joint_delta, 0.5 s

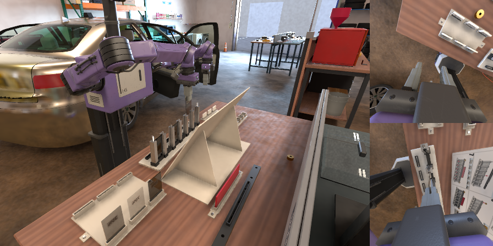R joints 116 9 80 96 -36 -93 19, 403 82 208, 0 8 -100, 100 1 0, 3. L joints 127 109 72 124 -35 -142 81, 330 471 181, 0 0 -100, 17 -99 0, 46. Torso joints 790. Base. Camera 837 -738 537, -43 78 -45, 88 48 -1

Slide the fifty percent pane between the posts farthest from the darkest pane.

R503451487459520461518497 L500499501500501500501500 B500500500
